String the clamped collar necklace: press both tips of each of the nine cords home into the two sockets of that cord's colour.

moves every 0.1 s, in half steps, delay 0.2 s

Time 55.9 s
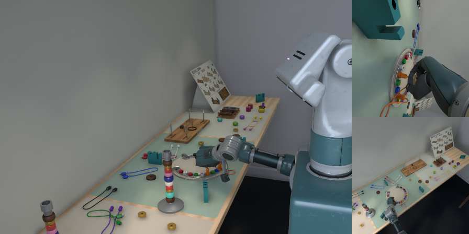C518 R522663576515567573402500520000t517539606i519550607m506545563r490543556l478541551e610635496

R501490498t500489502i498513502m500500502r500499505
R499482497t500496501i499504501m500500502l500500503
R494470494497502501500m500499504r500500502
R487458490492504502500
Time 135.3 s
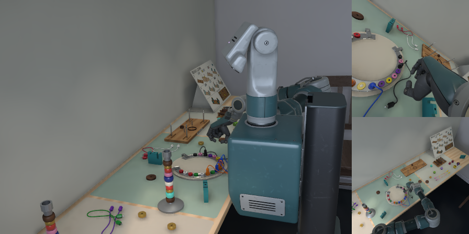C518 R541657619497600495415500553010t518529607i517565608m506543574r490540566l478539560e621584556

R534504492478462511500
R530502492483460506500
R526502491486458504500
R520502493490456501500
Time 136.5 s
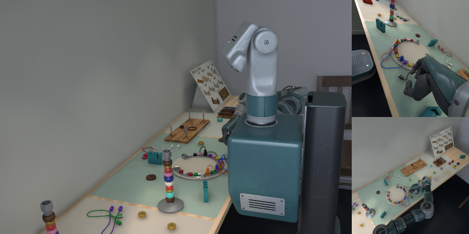C518 R557659615510595471406499466010t518529607i517565608m506543574r490540566l478539560e607595568

R507520495498476499500
R505520496498484499500
R502518497500490500500
R502512497
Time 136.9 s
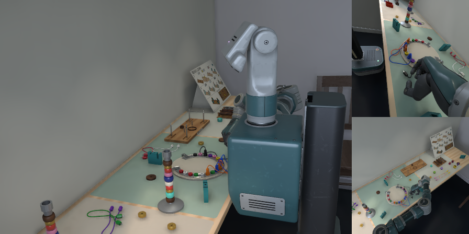C518 R559663615516595473415499447010t518529607i517565608m506543574r490540566l478539560e600594572

hold
hold
hold
R492500493501496498500
R485502489501492498500
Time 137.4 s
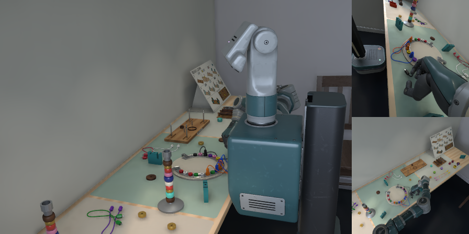C518 R559666615517595474417500445010t518529607i517565608m506543574r490540566l478539560e598594573

R479506488500490500500
R479512488500490500500
R483518490500492500500
R486522492500494500500
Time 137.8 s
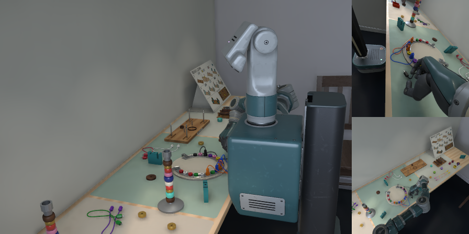C518 R556667614518595475420500441010t518529607i517565608m506543574r490540566l478539560e596594574

R494526494
R498526496
R502522497
R499514497
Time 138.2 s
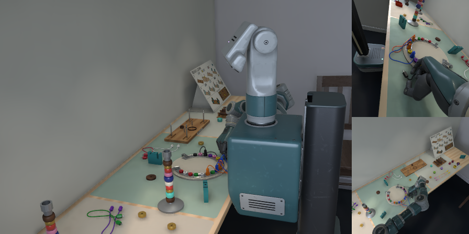C518 R554672613520595476422500438010t518529607i517565608m506543574r490540566l478539560e592594575

hold
R502502497
R502502497t499501500
hold
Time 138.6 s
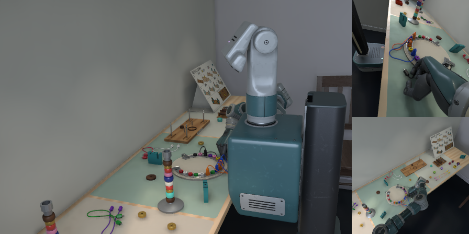C518 R554675613519595476422500438010t518529606i518565608m506543574r490540566l478539560e590594576

Rt499503500i500497500
Rt499505500i500495500
hold
Ri501495500
Ri501495501
R500500496t500501501
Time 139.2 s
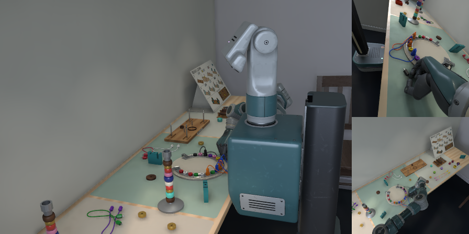C518 R554675613519595476422500438004t518533606i518561607m506543574r490540566l478539560e590594576

Rt500502501i500495501
Rt500503500i500495500
Rt500503500i500495500
Rt500503500i501495499
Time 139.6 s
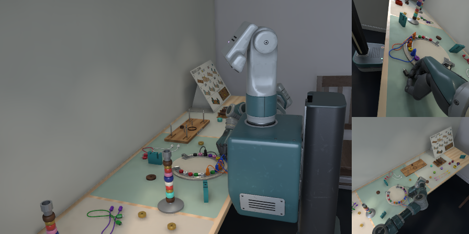C518 R554674613519595476422500438000t518535606i519555608m506543574r490540566l478539560e590594576

Rt500503500i501495499
hold
Rt499504500i500496499
Rt499500500i500499499
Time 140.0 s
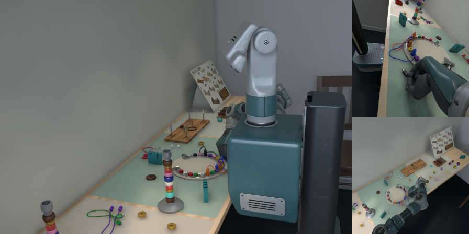C518 R554675613519595476422500438000t518537606i520551608m506543574r490540566l478539560e590594576

R502500497t501510494i502490493m500500498r500500499l501500498
R502492497502500501500t503520487i505482485m500500497r500500497
R500480496505500503500t504524482i506478480m500500497l501500497
R498464496508502507500t503521486i504481485m500500497r500500497
